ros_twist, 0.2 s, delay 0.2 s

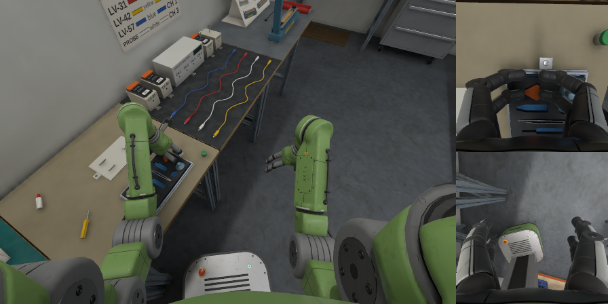R 430 -267 -3, 9 2 -100, -25 -97 -4, 126, tips 18 -74 147, 18 74 147, -18 74 147, -18 -74 147. L 529 177 21, 16 -12 -98, -58 -81 0, 18, tips 18 17 130, 18 -17 131, -18 -18 131, -18 19 131. Base. Camera 102 -7 666, 54 -6 -84, -10 -99 0

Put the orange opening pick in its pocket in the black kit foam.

right_twist: {linear: {x: 0.000, y: 0.000, z: 0.000}, angular: {x: 0.00, y: 0.00, z: 0.00}}
right_gripper: {position: 0.126}
right_thumb: {thumb_x: 0.000, thumb_y: 0.000, thumb_z: 0.000}
right_index: {index_x: 0.000, index_y: 0.000, index_z: 0.000}
right_middle: {middle_x: 0.000, middle_y: 0.000, middle_z: 0.000}
right_ring: {ring_x: 0.000, ring_y: 0.000, ring_z: 0.000}
left_twist: {linear: {x: 0.000, y: 0.000, z: 0.000}, angular: {x: 0.00, y: 0.00, z: 0.00}}
left_gripper: {position: 0.035}
left_thumb: {thumb_x: 0.000, thumb_y: 0.028, thumb_z: 0.000}
left_index: {index_x: 0.000, index_y: -0.030, index_z: 0.000}
left_middle: {middle_x: 0.000, middle_y: -0.037, middle_z: 0.001}
left_ring: {ring_x: 0.000, ring_y: 0.038, ring_z: 0.000}
cmd_vel: {linear: {x: 0.000, y: 0.000}, angular: {z: 0.00}}
